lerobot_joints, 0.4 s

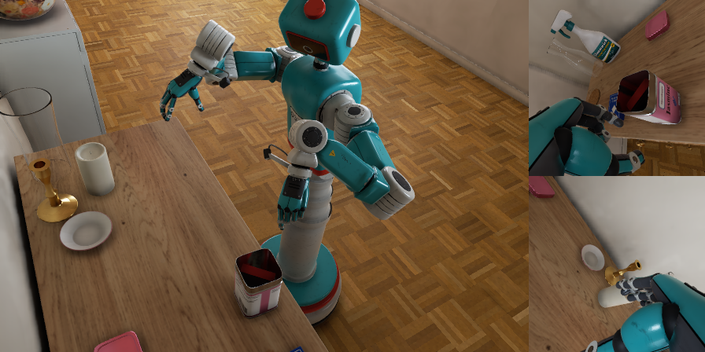R joints 108 -1 -46 71 44 -116 49, 415 14 242, 0 0 -100, 100 0 0, 63, tips 10 -8 81, 14 69 82, 3 70 83, -8 70 80, -19 69 68. L joints 88 74 -46 117 62 -116 67, 332 307 166, -2 3 -100, -72 -69 -1, 17, tips 10 -12 82, 10 -50 83, 4 -29 49, -6 -27 44, -14 -25 39. Torso joints 240. Camera 645 708 763, -39 -60 -70, -87 48 7
{"right_j1.pos": 107.6, "right_j2.pos": -0.8, "right_j3.pos": -45.8, "right_j4.pos": 71.1, "right_j5.pos": 44.4, "right_j6.pos": -115.8, "right_j7.pos": 49.3, "right_grip.pos": 100, "right_thumb_x.pos": 9.8, "right_thumb_y.pos": -7.6, "right_thumb_z.pos": 81.3, "right_index_x.pos": 13.9, "right_index_y.pos": 69.4, "right_index_z.pos": 82.1, "right_middle_x.pos": 2.6, "right_middle_y.pos": 69.8, "right_middle_z.pos": 82.7, "right_ring_x.pos": -8.3, "right_ring_y.pos": 70.1, "right_ring_z.pos": 80.3, "right_little_x.pos": -18.6, "right_little_y.pos": 68.6, "right_little_z.pos": 67.6, "left_j1.pos": 88.4, "left_j2.pos": 74.5, "left_j3.pos": -45.8, "left_j4.pos": 117.1, "left_j5.pos": 62.0, "left_j6.pos": -115.7, "left_j7.pos": 67.5, "left_grip.pos": 27, "left_thumb_x.pos": 9.7, "left_thumb_y.pos": -12.1, "left_thumb_z.pos": 82.2, "left_index_x.pos": 10.0, "left_index_y.pos": -49.9, "left_index_z.pos": 83.2, "left_middle_x.pos": 4.4, "left_middle_y.pos": -28.8, "left_middle_z.pos": 48.7, "left_ring_x.pos": -6.3, "left_ring_y.pos": -26.9, "left_ring_z.pos": 43.9, "left_little_x.pos": -14.4, "left_little_y.pos": -25.4, "left_little_z.pos": 38.8, "t1.pos": 240.4}

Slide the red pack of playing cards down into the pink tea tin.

{"done": true}
